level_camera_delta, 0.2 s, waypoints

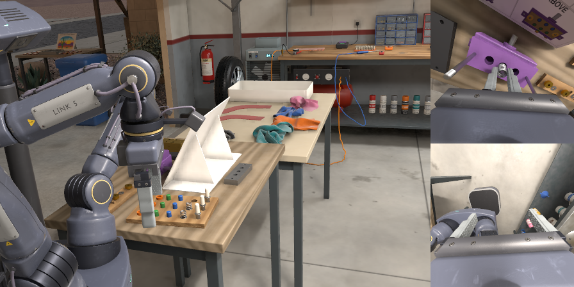R -130 344 702, 0 100 0, 3 0 -100, 110. L -301 607 1752, 0 100 0, 3 0 -100, 20. Base. Camera 723, -2 33 94, 100 6 0

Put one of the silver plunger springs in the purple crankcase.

R500500500 L499502498500500500480 B500500500
